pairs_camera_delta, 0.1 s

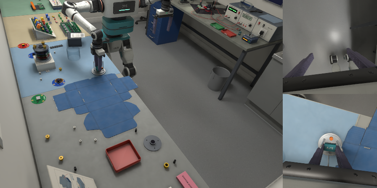R -316 -199 1495, -11 72 68, 58 60 -55, 43. L 158 -505 1620, -12 73 68, -85 28 -44, 128. Base. Camera 948, 11 -73 -68

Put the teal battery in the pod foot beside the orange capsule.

R: position x=-1 y=+4 z=+3 grip=-10 | L: position x=+0 y=+0 z=+0 | base forward=+0 left=+0 turn_left=+0.0
